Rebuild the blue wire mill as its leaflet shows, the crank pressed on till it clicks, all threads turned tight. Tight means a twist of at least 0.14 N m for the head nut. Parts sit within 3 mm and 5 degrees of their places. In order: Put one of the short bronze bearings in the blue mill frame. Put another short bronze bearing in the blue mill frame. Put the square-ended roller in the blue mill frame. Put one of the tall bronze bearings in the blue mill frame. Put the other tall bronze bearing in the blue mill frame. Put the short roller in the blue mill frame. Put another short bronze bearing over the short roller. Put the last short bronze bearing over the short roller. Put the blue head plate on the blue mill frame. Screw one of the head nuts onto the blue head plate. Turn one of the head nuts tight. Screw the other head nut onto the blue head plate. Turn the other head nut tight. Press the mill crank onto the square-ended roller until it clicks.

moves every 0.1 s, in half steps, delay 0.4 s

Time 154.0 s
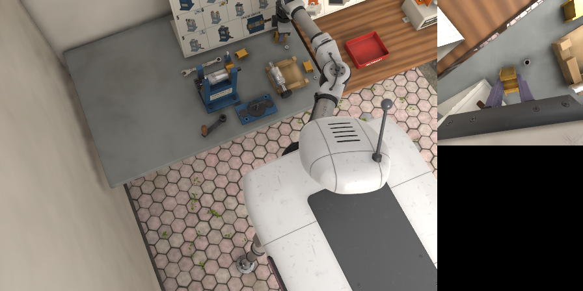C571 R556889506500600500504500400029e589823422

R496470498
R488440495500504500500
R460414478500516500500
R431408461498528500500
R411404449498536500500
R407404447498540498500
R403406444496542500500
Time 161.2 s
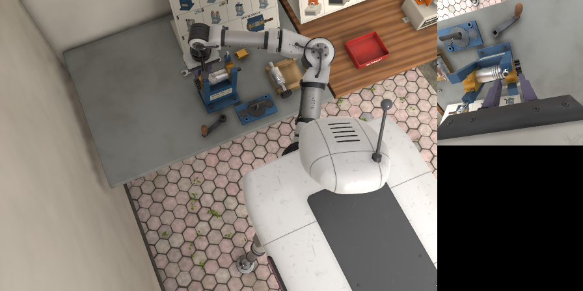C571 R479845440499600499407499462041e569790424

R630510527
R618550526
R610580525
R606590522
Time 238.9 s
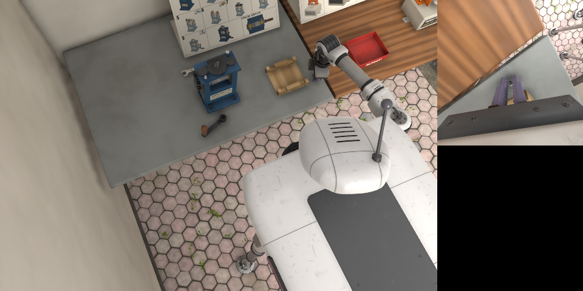C571 R590895461500600500497500400011e632827381

R435424464498454500500
R415422449498438500500
R409422445498434500500e495466510
R405422444500432500500
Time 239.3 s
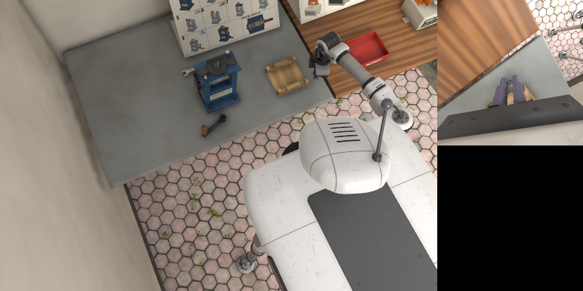C571 R587886459500600500503500400011e633822381

R403422444500434502500
R405422444498434502500
R405422444498432500500
R405422444498432500500
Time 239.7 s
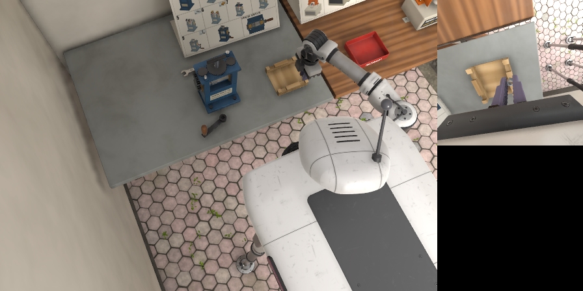C571 R569870448501600500547500411011e632814383

R403422444498434500500
R403422446498434502500e453442546
R403422446500432502500e446430543
R403424448500432502500e437442548
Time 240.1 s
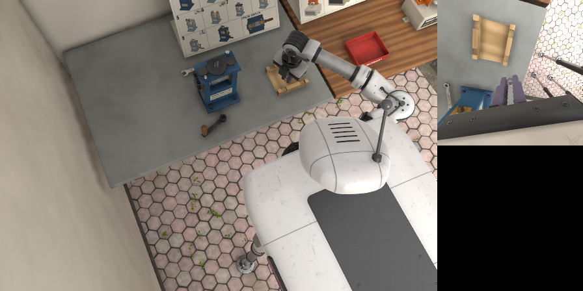C571 R550854437501600501582499442011e626806390

R398430452498432500500
R388448475498428500500
R377472500498426500500
R373498526500428502500
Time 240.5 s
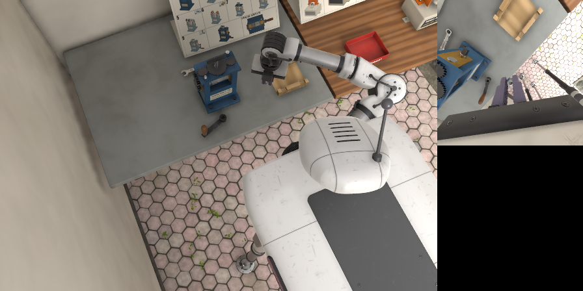C571 R530838425501600501599500486011e616794400

R375514544500430502500
R380524553500434502500
R388526551502440502500
R412524542502452502500
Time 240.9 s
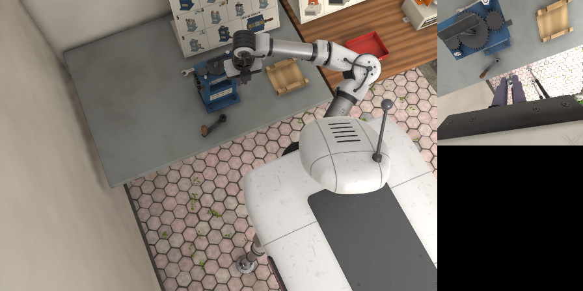C571 R509831423501600500595499531011e600791411

R439522528502468500500
R470514515502484500500
R491506507
hold
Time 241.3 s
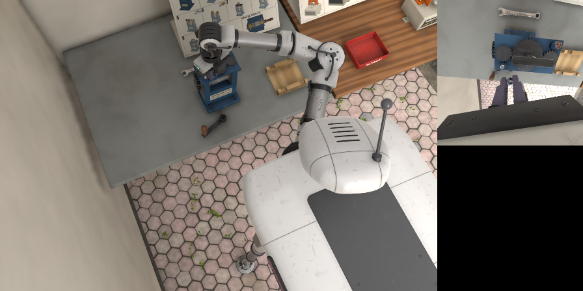C571 R486835432500600500572500569011e576796424

hold
hold
hold
R502502498
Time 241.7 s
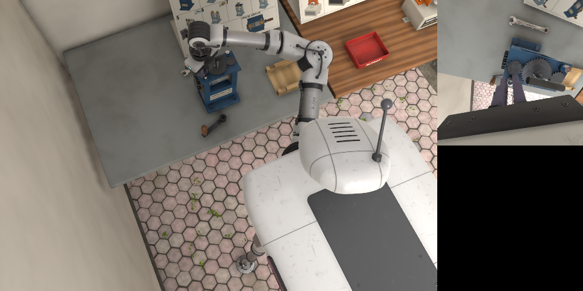C571 R480837435500600500564500577011e568798426

R507502495
R509502493
R509502495
R504504496
hold
R500504500
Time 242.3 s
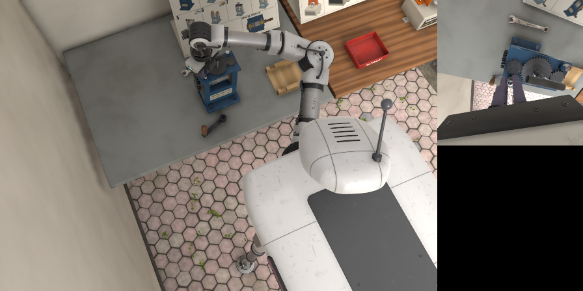C571 R481837434500600501564500576011e569798426

R500504500
R500506500
R500506500
R500508500
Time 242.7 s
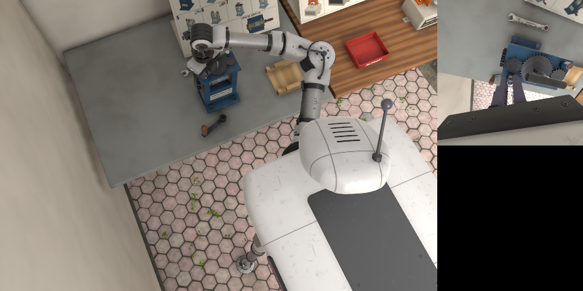C571 R482838434500600500564500576011e570798426

R500508500
R500510500
R500508500
hold
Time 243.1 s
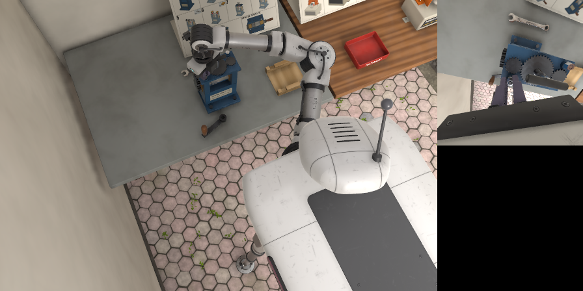C571 R482839434500600500564500576011e570799426

R500500500
hold
hold
hold
hold
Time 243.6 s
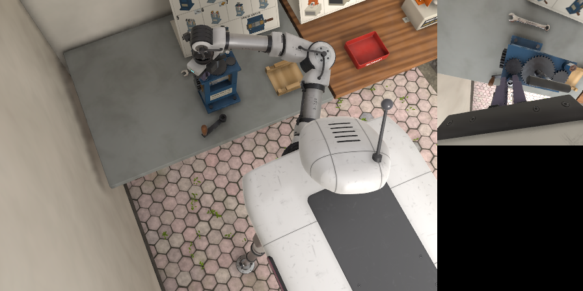C571 R481840434500600500564500576011e570800426

hold
R502500500500548500500
R502500500500596500500
R502500500500622500500
R502500500500624500500
R502500500500626498500
R502500498500626498500
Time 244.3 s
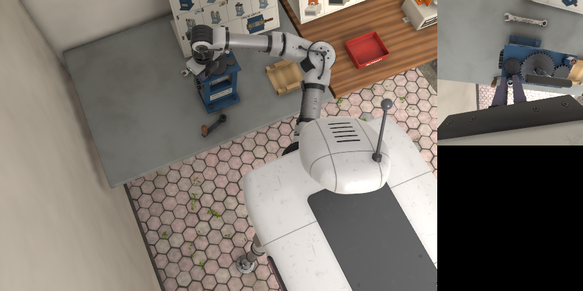C571 R482840434500600500585500553011e571798425

R502500498500624498500
R502500498500624498500
R502500498500624498500e501484494
R500500498500626498500e500490496
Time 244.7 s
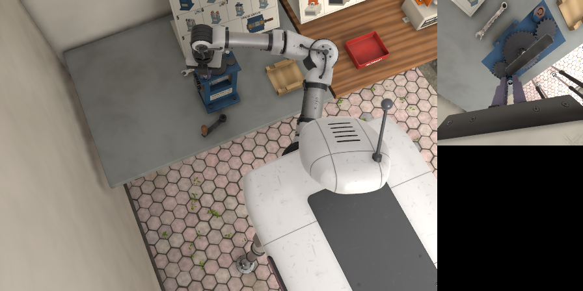C571 R482840434500600500598500479011e571793424

R500500498500626498500e500504502
R500500498500624498500e500500500
R500500498500624498500e500500500
R500500498500626498500e500500500
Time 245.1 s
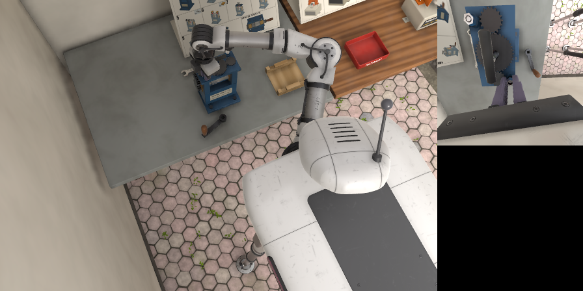C571 R482840434500600499546499411011e572787422

R498500498500626498500e498494498
R498500500500624498500e498502502
R498500500500624498500e498498500
R498500500500624498500e500508504
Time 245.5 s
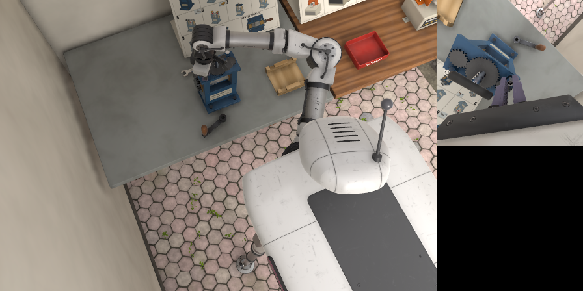C571 R482840433500600499451499413011e572787422

R498500500500626498500
R498500500500626498500e498504502
R500500502500626498500e498500500
R500500502500624498500e498506502
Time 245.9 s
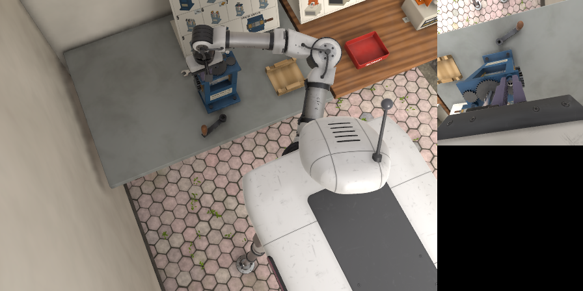C571 R482840433499600499404499471011e572787422

R500500502500624498500e498498500
R500500502500618498510
R500500502500578498509
R502500500500532498500
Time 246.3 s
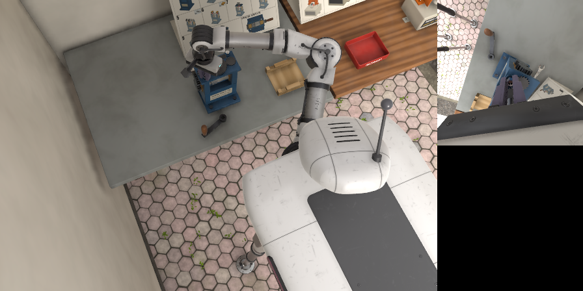C571 R481841433499600499417500555011e572788422

hold
hold
hold
hold
